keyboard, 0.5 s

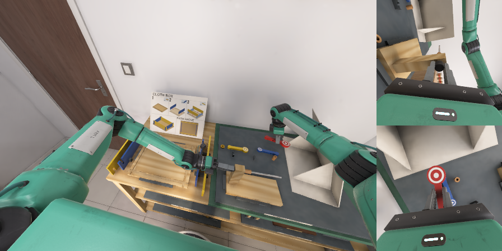R 548 595 498, 30 94 -17, -50 0 -87, 16. L 196 546 288, 98 3 -22, -4 -95 -31, 22. Base. Camera 720, 0 69 73, 100 0 0

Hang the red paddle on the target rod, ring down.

R> a8 r12 s18 i7 e4 l1 x16 L> w1 x22 B -1 0 0.0
